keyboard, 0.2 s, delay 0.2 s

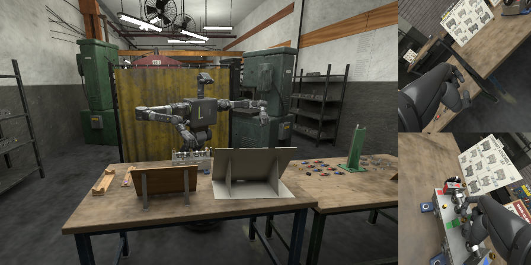R -65 450 1236, 0 100 0, 80 0 -60, 1, tips 8 35 106, 27 57 107, 7 45 69, -10 42 61, -22 40 55. L 536 386 1596, -1 100 -7, 11 7 99, 12, tips 17 -28 107, 18 -66 108, 6 -43 74, -10 -40 66, -22 -39 60. Base. Camera 590, 0 26 97, 100 1 0

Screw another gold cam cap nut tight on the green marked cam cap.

R> x1 thumb 1 -1 0
